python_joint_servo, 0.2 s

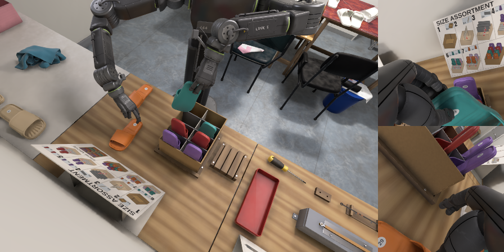R joints 50 73 -65 89 108 -44 -61, 516 -374 928, 16 -6 -99, 53 85 4, 81, tips 13 -8 104, 20 87 105, 5 86 105, -8 34 55, -18 32 50. L joints 112 9 -100 88 85 -62 82, 531 -117 1168, -12 -26 -96, -99 14 9, 7, tips 12 -30 104, 21 -50 105, 5 -50 105, -9 -36 47, -19 -35 43. Torso joints 784. Base. Camera 1003 -183 1690, -51 9 -86, -1 99 11
right.servo_j([0.866, 1.274, -1.137, 1.556, 1.878, -0.763, -1.072])
right.gripper.move(0.081)
right.move_thumb(0.013, -0.008, 0.104)
right.move_index(0.020, 0.087, 0.105)
right.move_middle(0.005, 0.086, 0.105)
right.move_ring(-0.008, 0.034, 0.055)
right.move_little(-0.018, 0.032, 0.050)
left.servo_j([1.963, 0.163, -1.744, 1.535, 1.478, -1.077, 1.425])
left.gripper.move(0.007)
left.move_thumb(0.012, -0.030, 0.104)
left.move_index(0.021, -0.050, 0.105)
left.move_middle(0.005, -0.050, 0.105)
left.move_ring(-0.009, -0.036, 0.047)
left.move_little(-0.019, -0.035, 0.043)
torso.move(0.784)
base.move(0.000, 0.000, 0.000)

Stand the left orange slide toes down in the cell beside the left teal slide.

right.servo_j([0.812, 1.221, -1.146, 1.471, 1.885, -0.743, -1.192])
right.move_thumb(0.013, -0.009, 0.104)
right.move_index(0.020, 0.086, 0.105)
right.move_little(-0.017, 0.032, 0.050)
left.servo_j([1.975, 0.169, -1.751, 1.579, 1.451, -1.067, 1.255])
left.gripper.move(0.000)
left.move_thumb(0.014, -0.044, 0.100)
left.move_index(0.019, -0.043, 0.103)
left.move_middle(0.005, -0.043, 0.102)
left.move_ring(-0.009, -0.036, 0.046)
left.move_little(-0.018, -0.035, 0.043)
